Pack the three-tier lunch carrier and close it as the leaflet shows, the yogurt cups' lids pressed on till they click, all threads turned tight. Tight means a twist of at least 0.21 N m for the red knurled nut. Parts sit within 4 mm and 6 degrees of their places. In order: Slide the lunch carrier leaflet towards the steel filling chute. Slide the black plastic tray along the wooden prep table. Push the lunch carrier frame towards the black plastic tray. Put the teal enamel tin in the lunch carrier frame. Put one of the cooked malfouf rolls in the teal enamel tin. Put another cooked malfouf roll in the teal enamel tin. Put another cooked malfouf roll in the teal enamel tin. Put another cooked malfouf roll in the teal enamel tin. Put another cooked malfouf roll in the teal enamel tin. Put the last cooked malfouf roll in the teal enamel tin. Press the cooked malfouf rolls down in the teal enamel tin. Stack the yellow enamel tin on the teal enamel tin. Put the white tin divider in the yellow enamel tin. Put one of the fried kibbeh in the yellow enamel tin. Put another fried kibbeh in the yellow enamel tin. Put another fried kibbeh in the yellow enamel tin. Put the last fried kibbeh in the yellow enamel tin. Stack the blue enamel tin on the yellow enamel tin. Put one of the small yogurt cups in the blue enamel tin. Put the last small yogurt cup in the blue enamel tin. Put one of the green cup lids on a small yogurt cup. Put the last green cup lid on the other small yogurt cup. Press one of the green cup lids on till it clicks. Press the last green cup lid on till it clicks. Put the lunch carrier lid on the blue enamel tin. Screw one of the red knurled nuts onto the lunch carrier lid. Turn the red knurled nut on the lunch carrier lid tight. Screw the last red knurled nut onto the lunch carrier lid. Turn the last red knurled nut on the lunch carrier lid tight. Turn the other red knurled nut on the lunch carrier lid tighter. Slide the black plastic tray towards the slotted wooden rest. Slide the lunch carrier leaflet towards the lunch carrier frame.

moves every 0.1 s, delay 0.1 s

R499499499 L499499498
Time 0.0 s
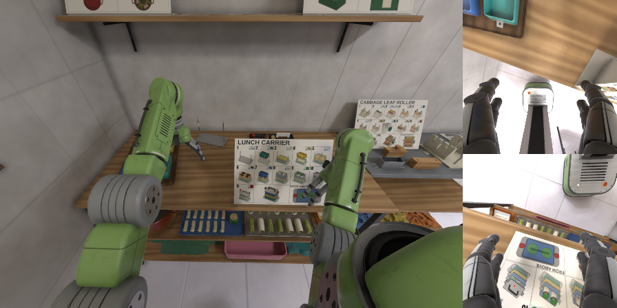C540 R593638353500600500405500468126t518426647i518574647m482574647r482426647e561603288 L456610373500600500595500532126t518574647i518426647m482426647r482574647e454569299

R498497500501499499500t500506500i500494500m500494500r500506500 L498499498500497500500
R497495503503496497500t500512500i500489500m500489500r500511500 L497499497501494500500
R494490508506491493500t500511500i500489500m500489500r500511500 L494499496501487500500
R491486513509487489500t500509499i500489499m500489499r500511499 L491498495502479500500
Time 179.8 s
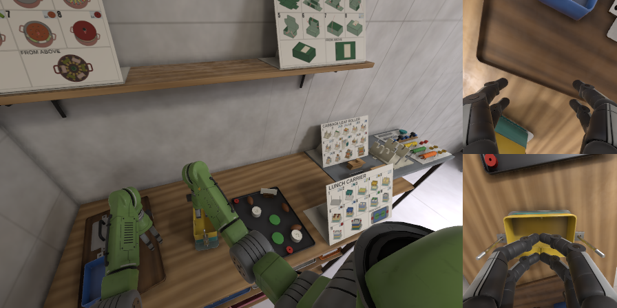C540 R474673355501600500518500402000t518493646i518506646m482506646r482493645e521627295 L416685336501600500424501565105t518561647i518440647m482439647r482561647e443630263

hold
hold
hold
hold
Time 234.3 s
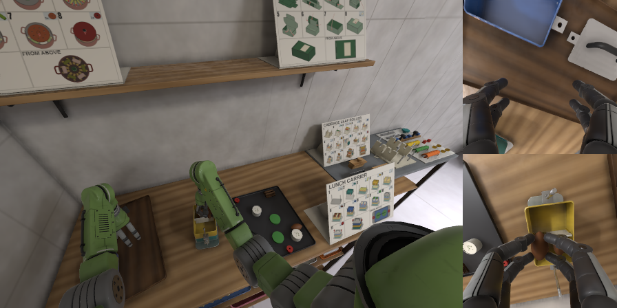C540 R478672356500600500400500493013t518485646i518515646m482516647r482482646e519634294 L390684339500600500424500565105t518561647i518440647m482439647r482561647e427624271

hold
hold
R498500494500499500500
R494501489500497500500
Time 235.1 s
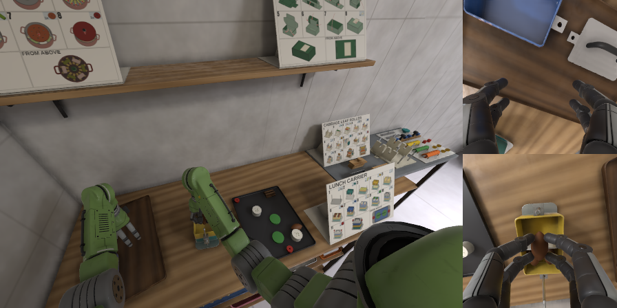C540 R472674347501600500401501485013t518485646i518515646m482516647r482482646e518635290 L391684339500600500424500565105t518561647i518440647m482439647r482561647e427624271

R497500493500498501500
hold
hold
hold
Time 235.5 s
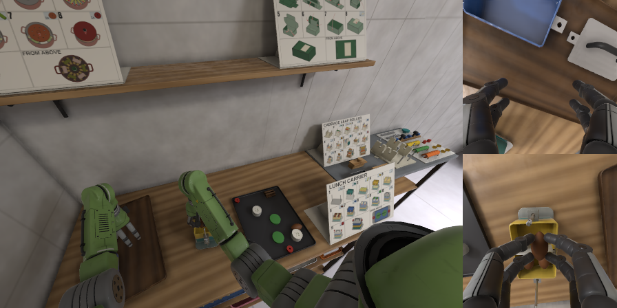C540 R471674346500600500401500483013t518485646i518515646m482516647r482482646e518636289 L391684339500600500424500565105t518561647i518440647m482439647r482561647e427624271

hold
hold
R501501499499500502500
R501502499499500506500
R502504499498499512500
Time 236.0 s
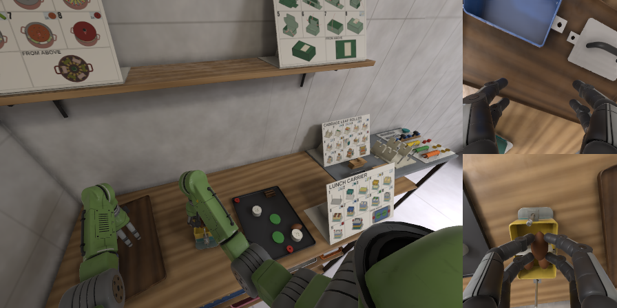C540 R471674346499600500401499483013t518485646i518515646m482516647r482482646e518636289 L391684339500600500424500565105t518561647i518440647m482439647r482561647e427624271

R503506498497499516500
R503510498498499516500
R502512498499499512500
R501517498499500507500
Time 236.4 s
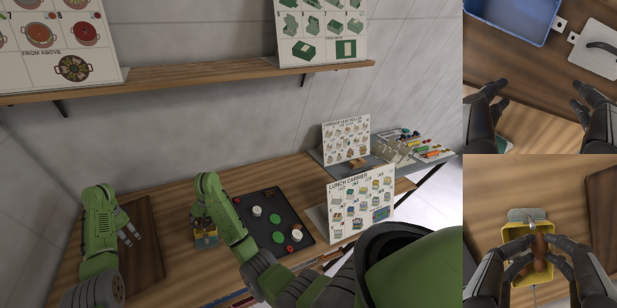C540 R470677345479598496404479482013t518485646i518515646m482516647r482482646e525641286 L391684339500600500424500565105t518561647i518440647m482439647r482561647e427624271

R500520498
R499517499
R500510499
R501505499
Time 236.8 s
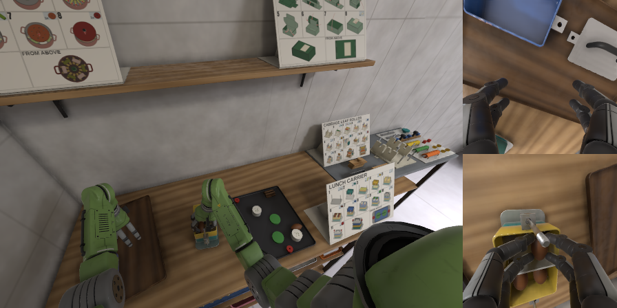C540 R470685345473596495405473483013t518485646i518515646m482516647r482482646e527644284 L391684339500600500424500565105t518561647i518440647m482439647r482561647e427624271

hold
hold
Rt500504499i500495499m500494499r500506498
Rt500501500i500498500m500498500r500502500
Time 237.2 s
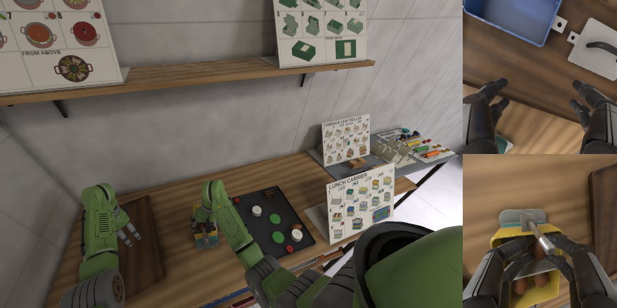C540 R470687345473596496405473483013t518485646i518515646m482516647r482482646e527644284 L390684339500600500424500565105t518561647i518440647m482439647r482561647e427624271

Rt500499500i500501500m500501500r500499500
Rt500498500r500499500
Ri500502499m500502499r500498499
Rt500498500i500503500m500503500r500498500
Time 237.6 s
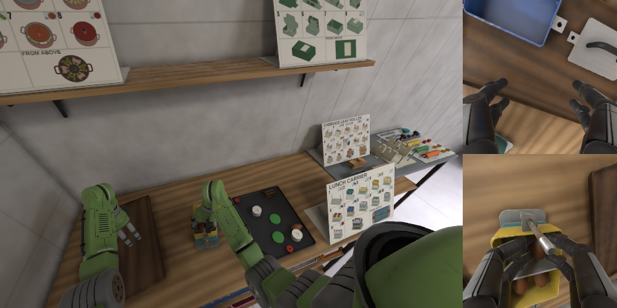C540 R470687345473596496405473483016t518484647i518516647m482517647r482481647e527644284 L391684339500600500424500565105t518561647i518440647m482439647r482561647e427624271

Rt500497500i500504500m500504500r500497500
Rm500505500r500499500
hold
Rm500504501
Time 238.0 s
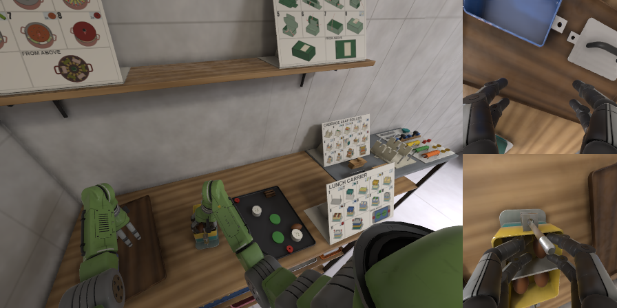C540 R470687345473596496405473483022t518481647i518519646m482519646r482479647e527644284 L391684339500600500424500565105t518561647i518440647m482439647r482561647e427624271

Rm500504501
R500495499m500504501
R500490499m500504501
R500484499
R501479499t500499500i500501500m500499500
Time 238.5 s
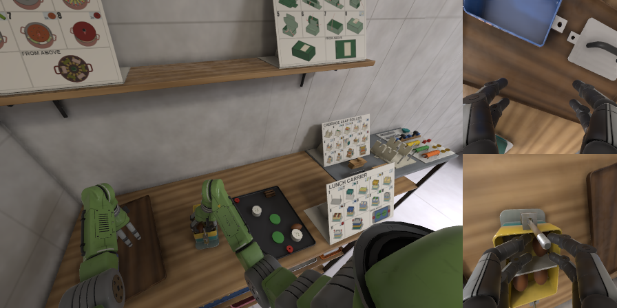C540 R470685345473596496405472483023t518480647i518520646m482523647r482479646e527644284 L390684339500600500424500565105t518561647i518440647m482439647r482561647e427624271

R501481499
R501488499m500498499
R501494499
hold
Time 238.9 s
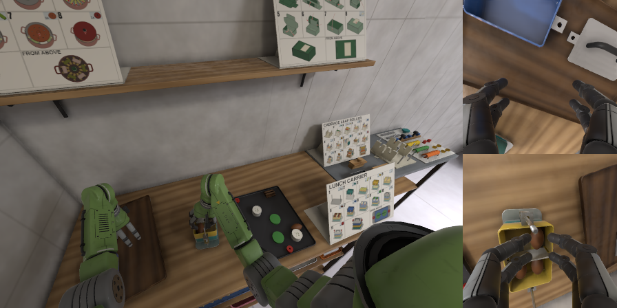C540 R470677345473596496405473483025t518480647i518520646m482522647r482479646e526642286 L391684339500600500424500565105t518561647i518440647m482439647r482561647e427624271

hold
R506499500499502499500t500503500i500498500m500498500r500502500
R513499500499504499500t500505500i500495500m500492500r500508500
R524499501498508498500t500505500m500490500r500510500
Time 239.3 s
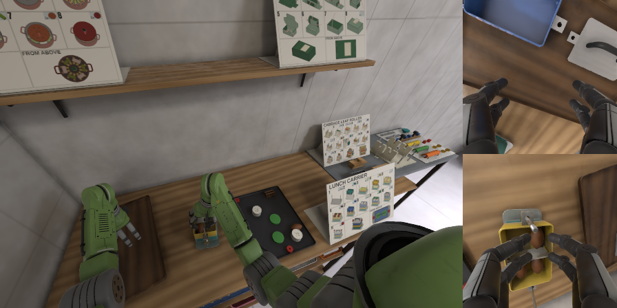C540 R471677345473596495405473484024t518480647i518520646m482521646r482479646e526642286 L391684339500600500424500565105t518561647i518440647m482439647r482561647e427624271

R535499502497512497500t500505500i500495500m500496500r500505500
R544500503497516496500t500505500i500495500m500495500r500504500
R550500503496519496500i500495500r500502500
R553499503496520495500t500503498i500495498m500494498r500506498
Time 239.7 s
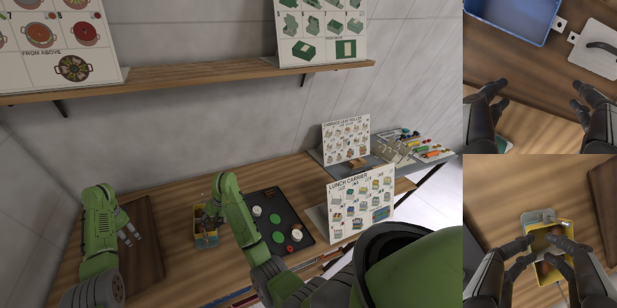C540 R485677346476597496403476501012t518487647i518515647m482514646r482487647e532643283 L391684339500600500424500565105t518561647i518440647m482439647r482561647e427624271

R554499504496520495500t500501500i500498500m500499500r500501500
R554501504497520495500
R553503504497520495500
R553504504497520495500
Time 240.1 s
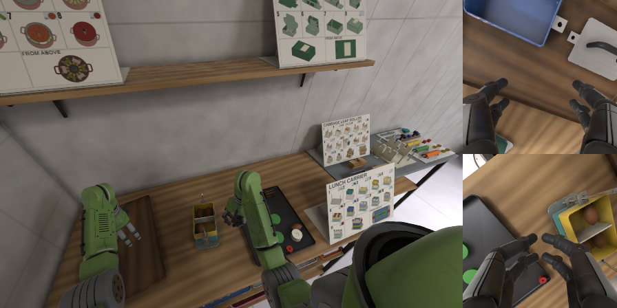C540 R508677348481598497407483531006t518489646i518511646m482510646r482490646e538644280 L390684339500600500424500565105t518561647i518440647m482439647r482561647e427624271

R553505503497520495500
R553507503497521495500
R553509503498521495500
R553510503498520494500
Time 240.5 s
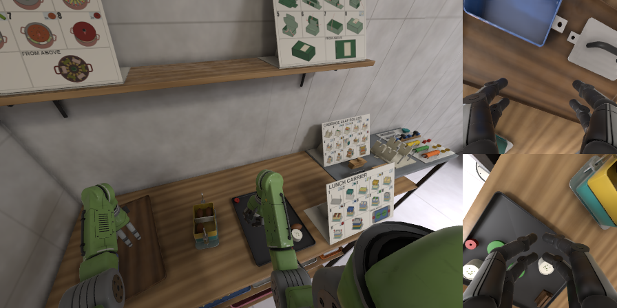C540 R530679349486599498420490559006t518489647i518511647m482511646r482489647e544644278 L390684340500600500424500565105t518561647i518440647m482439647r482561647e427624271

R552510504499520495500
R552511504499521495500
R552511503499521495500
R552511503500520495500
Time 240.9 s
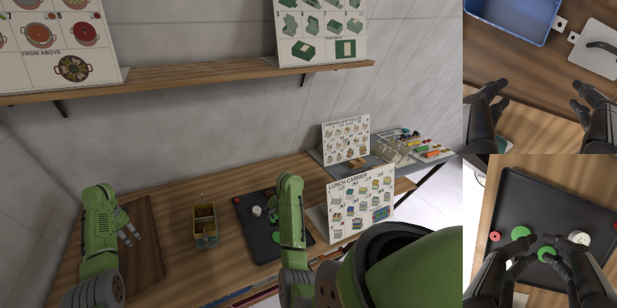C540 R553684351492600499441496581006t518489647i518511647m482511646r482489647e548646279 L390684340500600500424500565105t518561647i518440647m482439647r482561647e427624271

R551510503500520495500
R545509503500518496500
R538508503501515496500
R527505502501510497500
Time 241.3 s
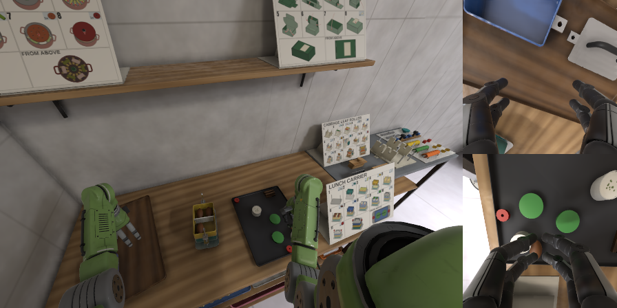C540 R574689352497600499467500594006t518489647i518511647m482511646r482489647e553646282 L390684339500600500424500565105t518561647i518440647m482439647r482561647e426624271

R516502500501506498500
R507501499
hold
hold
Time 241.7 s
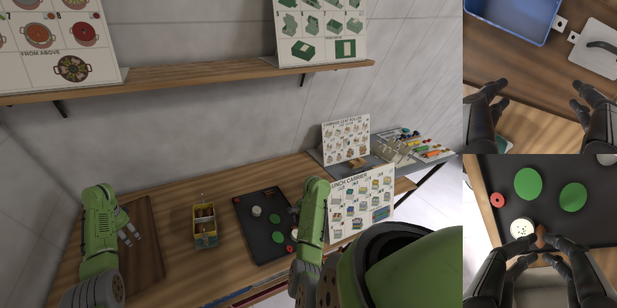C540 R583691353500600500477500597006t518489647i518511647m482511646r482489647e556646283 L390684339500600500424500565105t518561647i518440647m482439647r482561647e426624271

hold
hold
R500499499500501500500
R499499499
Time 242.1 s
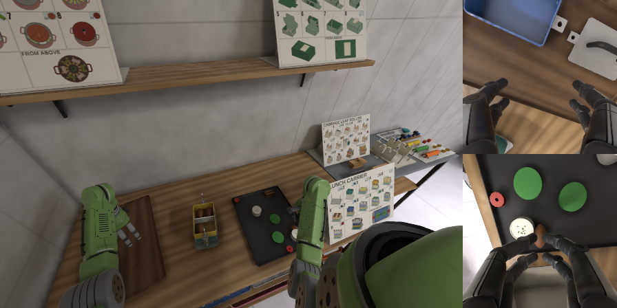C540 R583691353500600500477500597006t518489647i518511647m482511646r482489647e556646283 L390684339500600500424500565105t518561647i518440647m482439647r482561647e426624271

R498499499
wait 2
R500499499
R501500499
R505503500
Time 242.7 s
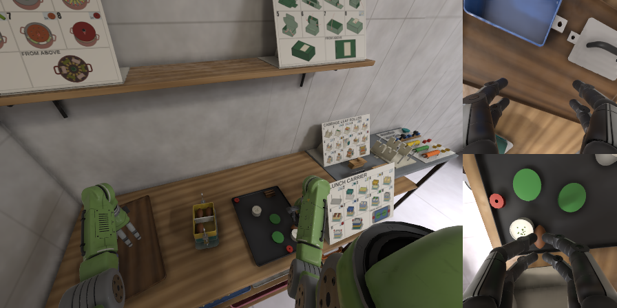C540 R582691353500600500478500598006t518489647i518511647m482511646r482489647e555646283 L390684339500600500424500565105t518561647i518440647m482439647r482561647e426624271

R508506501500501500500
R510511502500502500500
R510514502500502500500
R507512501
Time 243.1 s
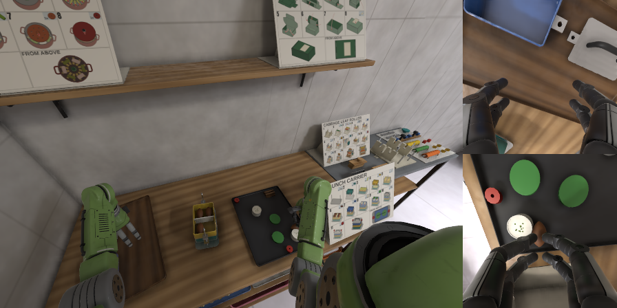C540 R585694354500600500479500598006t518489647i518511647m482511646r482489647e557645284 L390684340500600500424500565105t518561647i518440647m482439647r482561647e426624271

R502508500501501499500
R499503503
R498500506
R498500507
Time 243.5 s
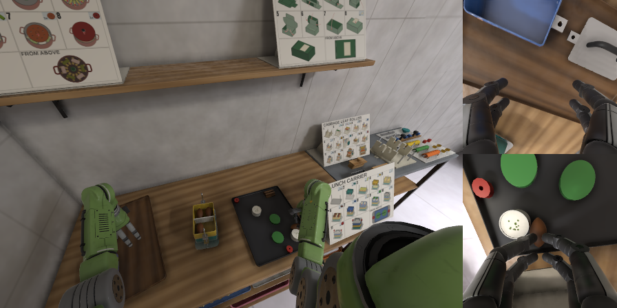C540 R587698355500600500481500598006t518489647i518511647m482511646r482489647e557645284 L390684339500600500424500565105t518561647i518440647m482439647r482561647e426624271

R498500507
R498500508
R498499508
R498499507
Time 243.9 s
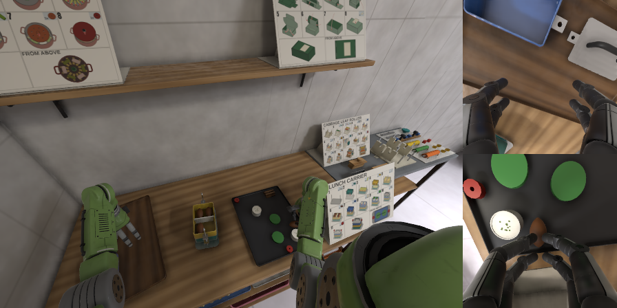C540 R586698359501600500481500598006t518489647i518511647m482511646r482489647e558644288 L390684340500600500424500565105t518561647i518440647m482439647r482561647e426624271

R498499507
R499498506t500499500
R499496504
R499492501
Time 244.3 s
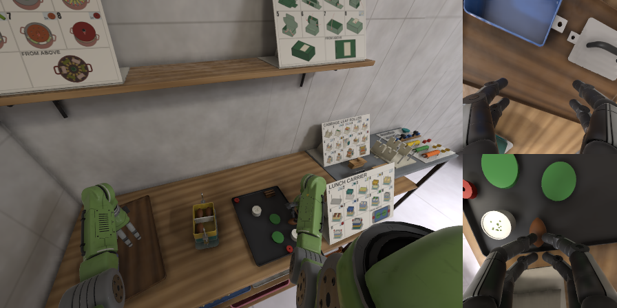C540 R586698362500600500481500598006t518489647i518511647m482511646r482489647e558643290 L390684339500600500424500565105t518561647i518440647m482439647r482561647e426624271

R500489499
R500492499t500501500
hold
hold
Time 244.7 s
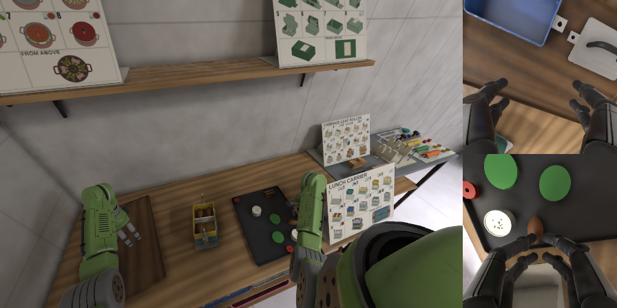C540 R586695363501600500481500598007t518488647i518511647m482511646r482489647e558643291 L390684339500600500424500565105t518561647i518440647m482439647r482561647e426624271

hold
hold
R498497498t500494500i500506500m500506500r500494500
R495494497t500488500i500511500m500511500r500489500
R491491495t500488500i500512500m500512500r500488500
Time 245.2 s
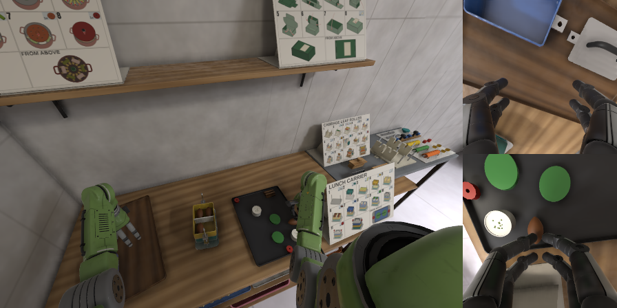C540 R585694363501600500481500598011t518486647i518513646m482513646r482487647e558643290 L390684339500600500424500565105t518561647i518440647m482439647r482561647e426624271

R488489495
R490490496
R493493496
hold
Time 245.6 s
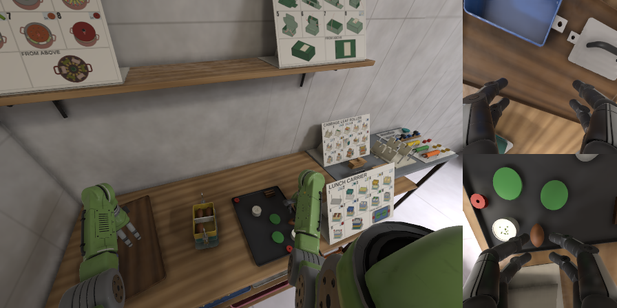C540 R581691361501600500481500598031t518476647i518523647m482523646r482477647e556643289 L390684339500600500424500565105t518561647i518440647m482439647r482561647e427624271

R499499499
hold
hold
hold
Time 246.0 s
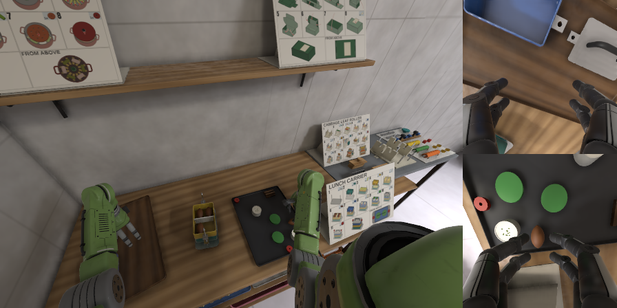C540 R580690361501600500481500598032t518476647i518524647m482524646r482476647e556643289 L390684339500600500424500565105t518561647i518440647m482439647r482561647e426624271

R500504498
R500510497
R500519496500501501500
R500524497
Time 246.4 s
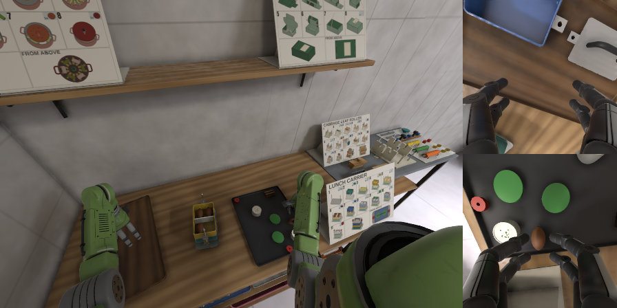C540 R580695360500600500481500598032t518476647i518524647m482524646r482476647e556644288 L390684339500600500424500565105t518561647i518440647m482439647r482561647e427624271

R500520498
R500512498
R500505499
hold
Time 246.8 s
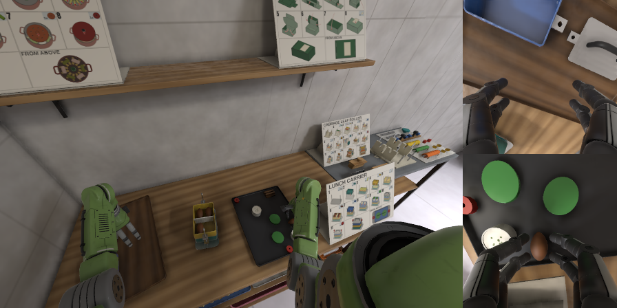C540 R580701360500600500482500598032t518476647i518524647m482524646r482476647e556645287 L390684339500600500424500565105t518561647i518440647m482439647r482561647e426624271

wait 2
Rt500505500i500495500m500495500r500505500
hold
Rt500505500i500495500r500505500
Rt500505500i500495500m500495500r500505500
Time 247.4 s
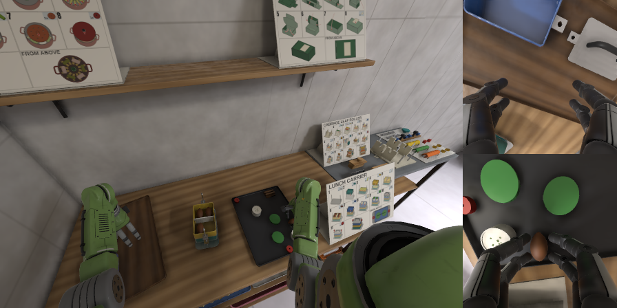C540 R580701360500600500482500598024t518480647i518520647m482520647r482480647e556645287 L390684339500600500424500565105t518561647i518440647m482439647r482561647e426624271

Rt500505500i500495500m500495500r500505500
Rt500505500i500495500m500498500r500501500
Rt500501500i500495500m500501500
Rt500501499i500499499m500497499r500503499
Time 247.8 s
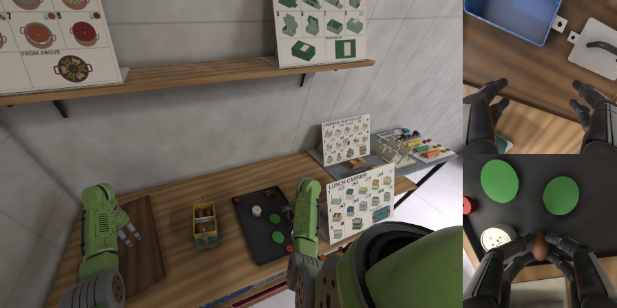C540 R580701360500600500482500598015t518485647i518516647m482518647r482482647e556645287 L390684339500600500424500565105t518561647i518440647m482439647r482561647e426624271

Rt500505498i500494497m500492497r500509497
hold
R500496498r500507498
R500490498t500504499i500495499m500493498
